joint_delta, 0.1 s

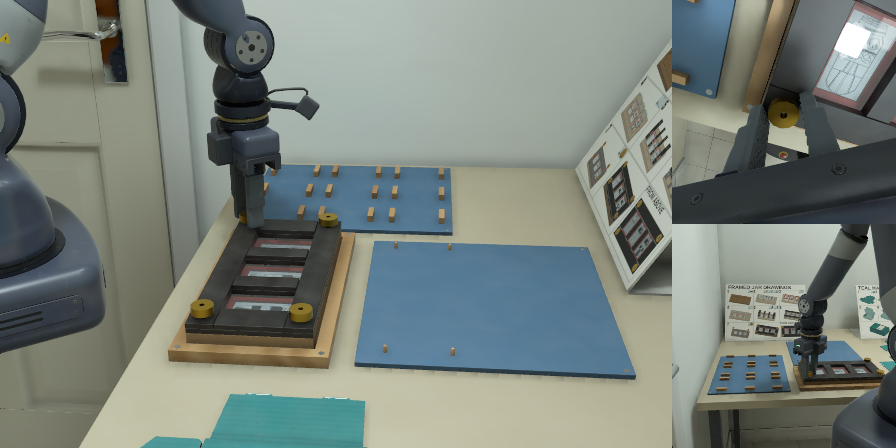R joints 1 31 116 0 33 -1, 379 -5 47, 0 0 -100, 1 -100 0, 30. Torso joints 492. Base. Camera -37 -962 480, 46 80 -40, 86 -50 -2

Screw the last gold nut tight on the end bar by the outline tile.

R500501498502506220500 B500500500
